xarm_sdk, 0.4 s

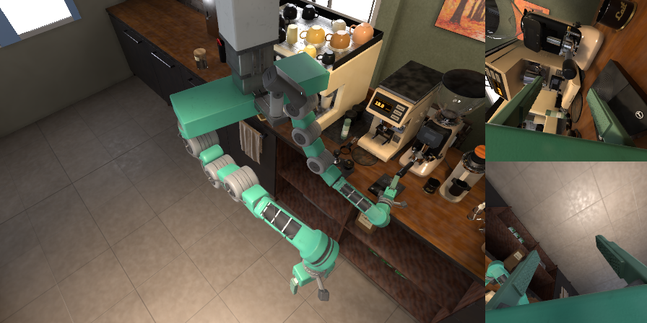R 648 -121 367, 0 0 -100, 0 -100 0, 104. L 337 625 38, -52 85 -3, 4 -1 -100, 79. Base. Camera 883 -389 1360, -60 22 -77, 42 91 -7
right.set_servo_cartesian([648.1, -121.0, 367.0, 180.0, 0.0, 0.0])
right.set_gripper_position(850)
left.set_servo_cartesian([337.0, 625.0, 38.2, -91.8, -1.7, 31.4])
left.set_gripper_position(648)
base.move(0.0, 0.0, 0.0)

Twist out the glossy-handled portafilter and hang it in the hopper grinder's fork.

left.set_servo_cartesian([337.5, 623.7, 36.2, -91.8, -1.7, 31.4])
